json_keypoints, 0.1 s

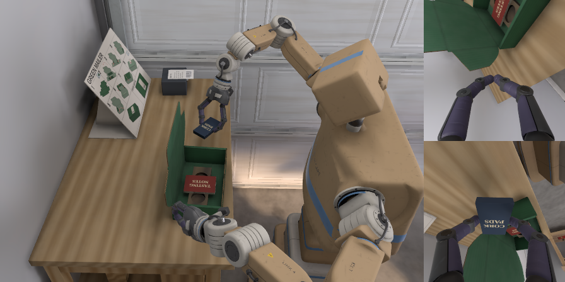R 455 -234 936, 24 34 -91, -82 58 0, 50, tips 0 -34 146, 0 33 146. L 496 218 992, 56 -62 -56, -38 41 -83, 0, tips 0 6 147, 0 -8 147. Base. Camera 352 833 1825, 6 -74 -67, -100 -9 1
{"right": {"points": [426.3, -274.3, 1045.3, 483.7, -253.6, 936.2, 427.0, -213.4, 936.1], "thumb": [0.0, -33.6, 145.9], "index": [0.0, 32.5, 146.3]}, "left": {"points": [429.2, 291.8, 1059.1, 492.1, 222.0, 983.8, 499.6, 213.7, 1000.4], "thumb": [0.0, 6.3, 146.7], "index": [0.0, -7.8, 147.3]}, "base": [0.0, 0.0, 0.000]}

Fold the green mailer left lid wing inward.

{"right": {"points": [433.2, -215.9, 1046.1, 479.1, -180.8, 937.4, 429.1, -158.2, 937.4], "thumb": [0.0, -24.0, 144.0], "index": [0.0, 19.6, 143.9]}, "left": {"points": [429.2, 292.1, 1059.1, 492.1, 222.3, 983.6, 499.6, 214.0, 1000.2], "thumb": [0.0, -2.3, 143.1], "index": [0.0, 4.1, 142.1]}, "base": [-0.1, 0.0, 0.000]}
